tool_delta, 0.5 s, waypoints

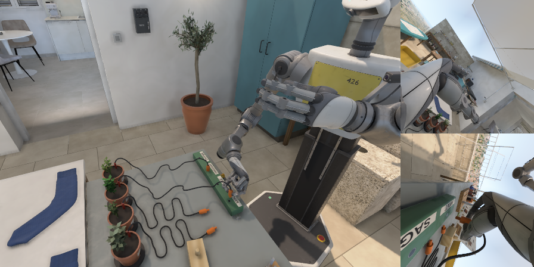R 133 686 551, -57 39 -72, 78 -3 -63, 3, tips 18 38 121, 19 65 123, 7 49 67, -11 47 59. L 170 163 414, -71 -12 70, 68 15 72, 104, tips 9 10 133, 25 -112 135, 7 -113 135, -11 -113 131. Base. Camera 777, 1 58 82, 100 -2 0

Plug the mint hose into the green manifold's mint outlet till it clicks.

R512500504499493498497t501513496i503486493m500500499r500501499 L500500500 B500500500
